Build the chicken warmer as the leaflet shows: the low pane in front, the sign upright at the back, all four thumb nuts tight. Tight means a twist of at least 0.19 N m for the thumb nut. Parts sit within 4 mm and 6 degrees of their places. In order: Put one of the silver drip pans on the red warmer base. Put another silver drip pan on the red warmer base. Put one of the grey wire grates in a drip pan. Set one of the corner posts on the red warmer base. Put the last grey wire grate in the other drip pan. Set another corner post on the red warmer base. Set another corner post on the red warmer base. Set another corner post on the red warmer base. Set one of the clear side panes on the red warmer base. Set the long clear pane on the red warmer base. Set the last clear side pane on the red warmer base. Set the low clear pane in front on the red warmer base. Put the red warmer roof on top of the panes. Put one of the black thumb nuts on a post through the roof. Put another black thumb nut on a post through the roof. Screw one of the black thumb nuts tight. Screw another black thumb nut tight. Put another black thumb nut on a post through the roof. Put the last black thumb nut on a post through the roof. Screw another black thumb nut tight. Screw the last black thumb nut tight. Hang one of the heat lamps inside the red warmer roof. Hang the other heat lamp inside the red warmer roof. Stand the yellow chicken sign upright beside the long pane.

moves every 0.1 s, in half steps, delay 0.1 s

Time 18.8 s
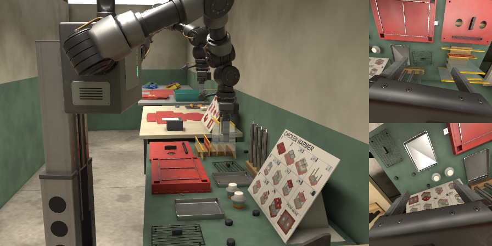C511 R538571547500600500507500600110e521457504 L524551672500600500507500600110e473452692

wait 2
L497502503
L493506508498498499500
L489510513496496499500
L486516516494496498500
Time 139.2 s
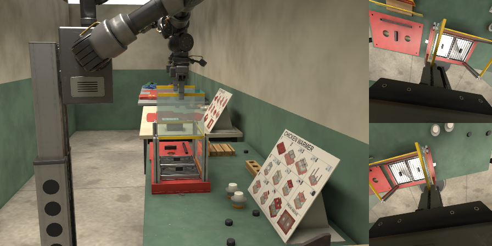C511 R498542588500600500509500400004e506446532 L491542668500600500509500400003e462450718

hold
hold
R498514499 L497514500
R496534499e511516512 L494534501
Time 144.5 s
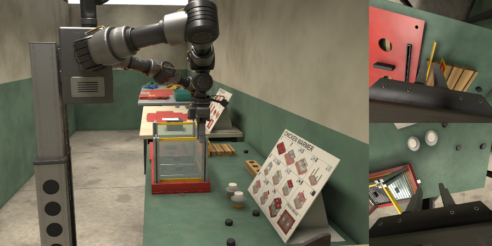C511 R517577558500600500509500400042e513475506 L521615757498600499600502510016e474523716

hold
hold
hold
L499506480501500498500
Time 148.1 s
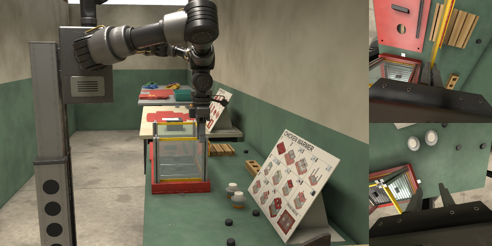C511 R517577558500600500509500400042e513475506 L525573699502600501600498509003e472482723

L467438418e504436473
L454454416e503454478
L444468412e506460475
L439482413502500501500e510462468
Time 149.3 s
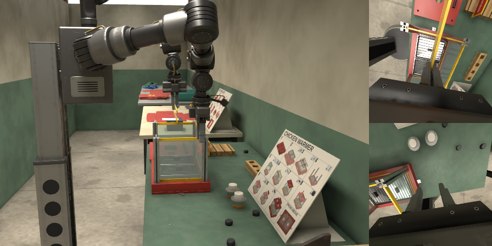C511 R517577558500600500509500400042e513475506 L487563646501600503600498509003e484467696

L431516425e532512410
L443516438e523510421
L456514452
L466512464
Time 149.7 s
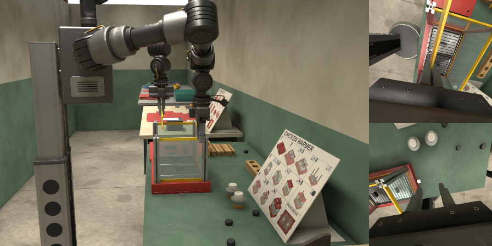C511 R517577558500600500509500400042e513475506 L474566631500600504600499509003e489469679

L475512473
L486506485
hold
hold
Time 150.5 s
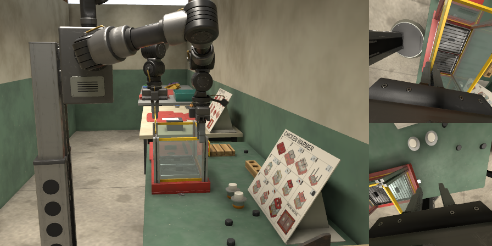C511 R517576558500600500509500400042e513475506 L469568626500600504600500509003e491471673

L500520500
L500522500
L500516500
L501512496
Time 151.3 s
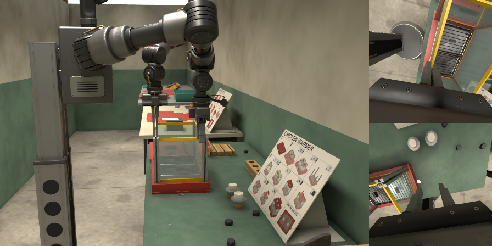C511 R517577558500600500509500400042e513475506 L469573625499600506600500509003e492475670

L500512497488500499500
hold
L500504500
hold
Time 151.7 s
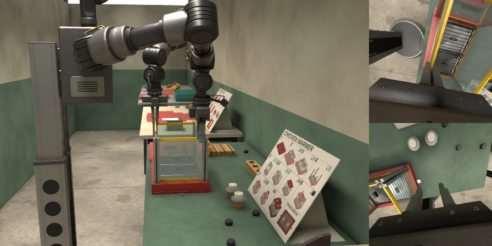C511 R517577558500600500509500400042e513475506 L470575625500600502600500509004e492477672

hold
L500498497
L501496496500500500500
L501496496
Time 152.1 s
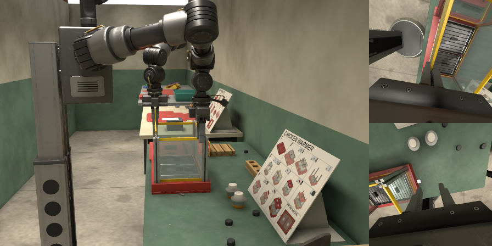C511 R517577558500600500509500400042e513475506 L470575625500600501600500509003e492477672

hold
L500498497497500500500
L500500500493500500500
L499502502491500499500
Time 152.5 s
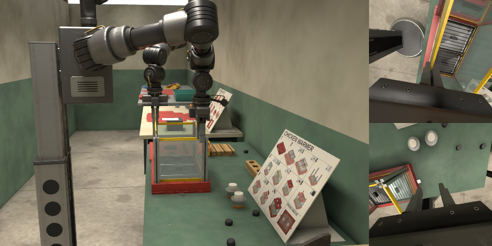C511 R517577558500600500509500400042e513475506 L470574624500600500600500509003e492478674

L499502502491500499500
L499500502491500499500
L499502502491500499500
L499504502493500500500
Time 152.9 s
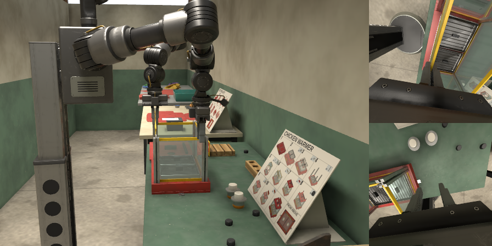C511 R517576558500600500509500400042e513475506 L470575625501600493600500510003e492480679

L500504503493500500500
L500504503
hold
hold
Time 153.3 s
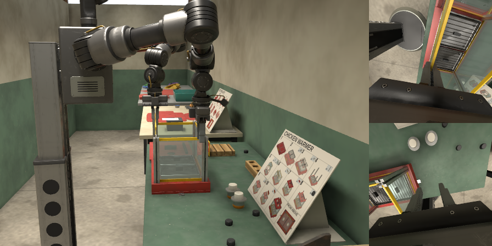C511 R517576558500600500509500400042e513475506 L470576625501599489600500509003e491482683

hold
L500514500
L500534500
L500554500
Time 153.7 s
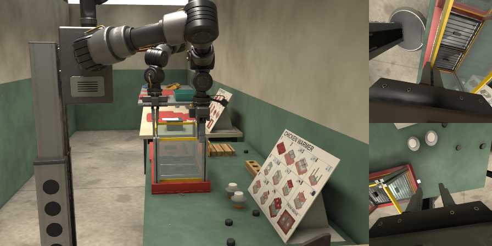C511 R517576558500600500509500400042e513475506 L470578625501599490600500510003e492485682

L500568500e506560495
L500578500
L500582500
L499584502
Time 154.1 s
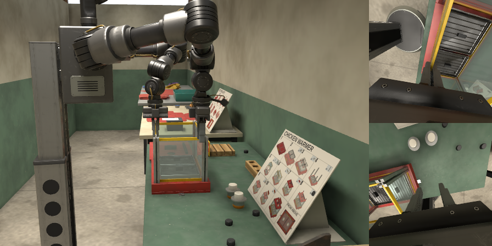C511 R517577558500600500509500400042e513475506 L470593625500599490600501509003e493501682

L499580502
L499578502
L498574499
L498560499e490550503
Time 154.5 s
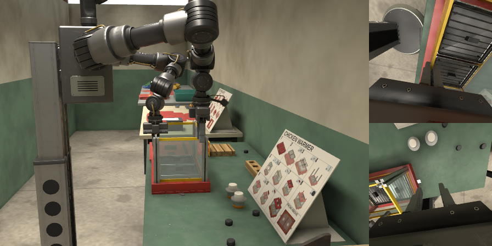C511 R517577558500600500509500400042e513475506 L470611625500599490600501509003e490517683

L500542500e494530501
L500526500
L500518500
L499512502
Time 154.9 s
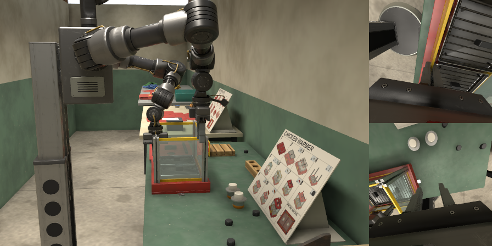C511 R517576558500600500509500400042e513475506 L470619625501599490600500509003e489522683

L499506502500500500513
hold
hold
hold
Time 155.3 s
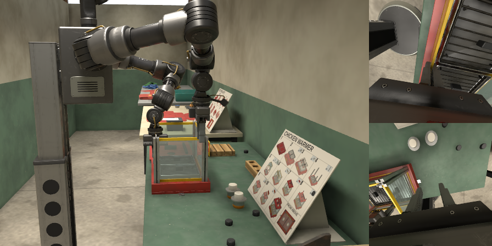C511 R517576558500600500509500400042e513475506 L470621625501599489600500510015e489523683

L500496500
L500478500
L500454500500502500500
L504428505501510498500
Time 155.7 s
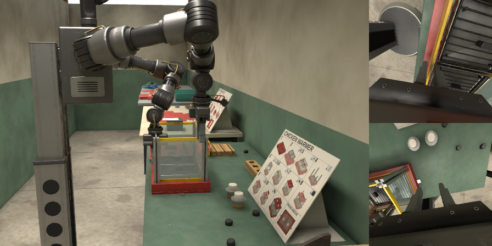C511 R517577558500600500509500400042e513475506 L470617625501599489600500509016e490519683

L506412512501520498500
L510408527501526498500e508404520
L517408541502530497500e501398537
L523412555504532498500e487408554
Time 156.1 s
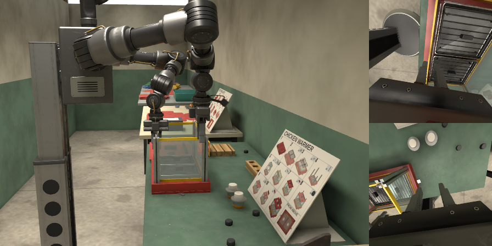C511 R517577558500600500509500400042e513475506 L471599629501599490600498494016e491500688

L524418563504532498526e477420567
L526426572504532498500e468424577
L528432576503534500500e458428585
L526442582503532500500e449442586
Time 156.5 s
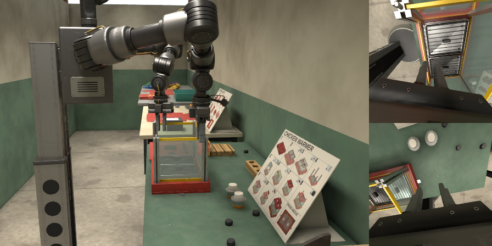C511 R517576558500600500509500400042e513476506 L477582643501600492595497470026e485483704

L523450589502532497500e441454588
L518466596502532497500e435470589
L514482602503532500500
L510500605503532500500
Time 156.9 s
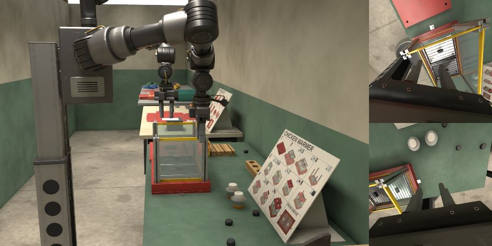C511 R517577558500600500509500400042e513476506 L481573662501600493585496448042e471476723

L507512605504532498500
L505526601504532498500
L502536599504532498500e441524556
L501546596503534500500e444528549
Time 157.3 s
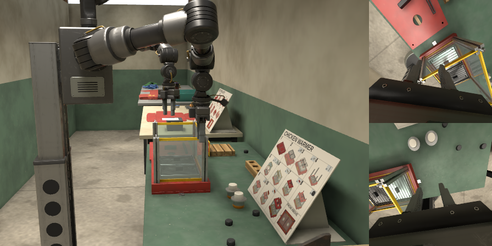C511 R517576558500600500509500400042e513475506 L483576684500600495571496429042e457481738

L499550592503534500500e449532542
L498554589504532498500
L498556589502532497500e448548537
L497560588503532500500e455550529
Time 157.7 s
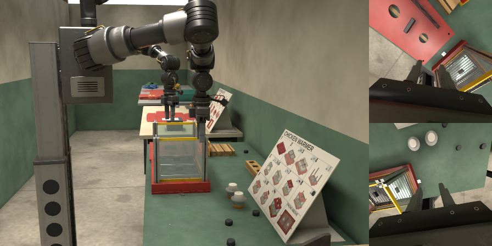C511 R517576558500600500509500400042e513475506 L483587704500600497551497414042e446489747

L498560587504532498500
Re500502500 L499566582504534498500e469542517
Re500504497 L498568577503532500500e474548513
L499570568503530500500e484544506
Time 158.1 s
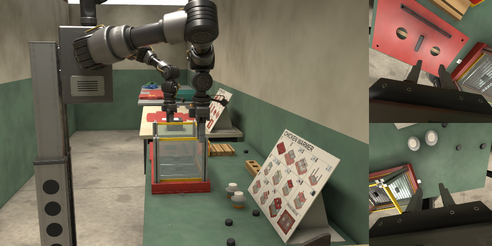C511 R517577558500600500509500400042e513476506 L482601723500600499529499404042e439499750

L501570554501528498500e498534499
L500558534501522498500
L500540517501516498500
L502520504
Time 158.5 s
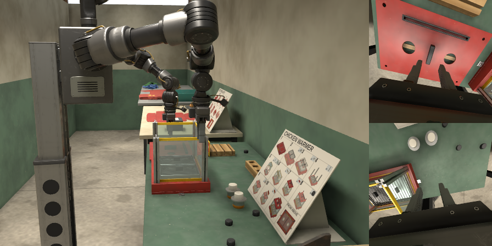C511 R517576558500600500509500400042e513476505 L482615733500600499512499401042e439505750

L500508500501502498500
hold
hold
hold
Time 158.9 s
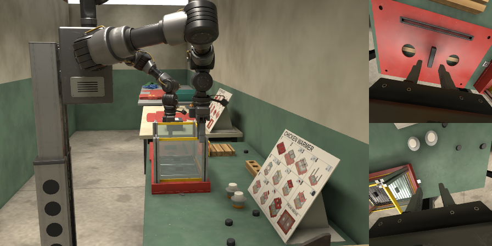C511 R517576558500600500509500400042e513476505 L482617733500600500509500400042e439506750

L500524497
L501546496
L501560496e515546486
L501562496e513550485
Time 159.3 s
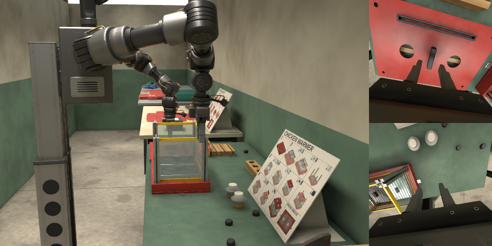C511 R517576558500600500509500400042e513476505 L482623733500600500509500400042e442511748

L500554497e509542487
L500540500
L500522500
hold
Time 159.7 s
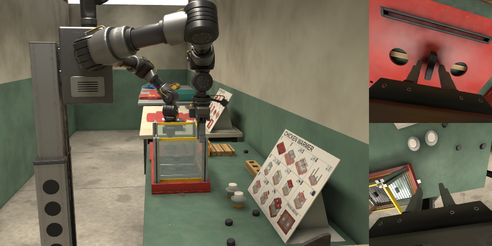C511 R517577558500600500509500400042e513476506 L482634732500600500510500400042e443518745

hold
L500500500500502500460
L500500500500502500460
L500500500500500500460
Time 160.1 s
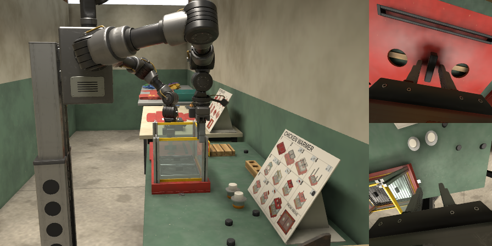C511 R517576558500600500509500400042e513476506 L482634732500600500509500400034e443518745

hold
hold
hold
L500496500
L500476500
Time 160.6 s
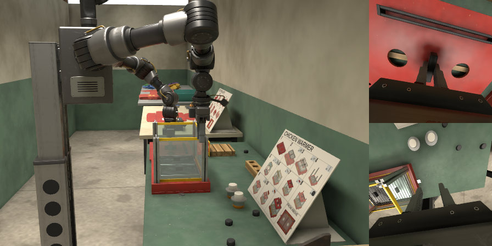C511 R517577558500600500509500400042e513476505 L482634732500600500509500400016e443518745

L500450500
L501418498
L501396496
L505388493
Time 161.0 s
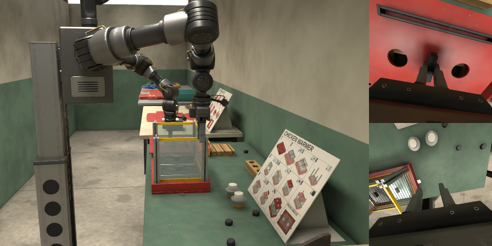C511 R517576558500600500509500400042e513476506 L482619732500600500509500400016e439509749

L506388492500500500500
L505390489
Re500502500 L505390486e488444506
L507392480e493442503
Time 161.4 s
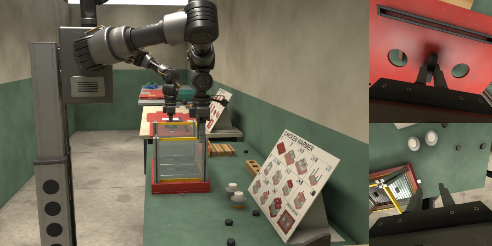C511 R517577558500600500509500400042e513476505 L483596730500600500509500400016e435498752

L508390474
L510394465e503442495
L509400455e514434488
L512410438e528426478
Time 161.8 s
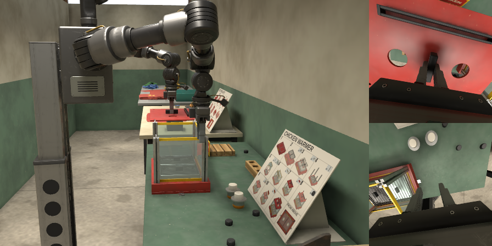C511 R517577558500600500509500400042e513476505 L485575723500600500509500400016e435485751

L512424423e542434468
L511442408e550448464
L511458398e558448455
L510466395e564450447
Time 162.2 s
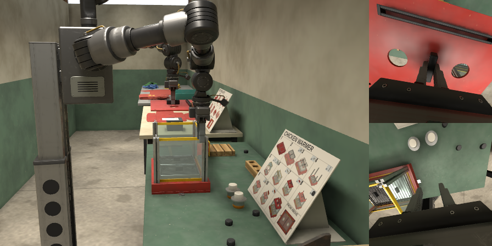C511 R517577558500600500509500400042e513476505 L488563705500600500510500400016e446473744

L509468394e565458443
L509470394e564468440
L509472394e564472433
L510480392e566476427
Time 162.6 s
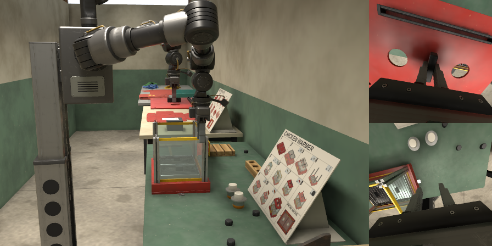C511 R517577558500600500509500400042e513476505 L489557683500600500510500400016e460466731

L510488392e566484424
L508502391e567494418
L507512395e564502413
L508522398e562512409
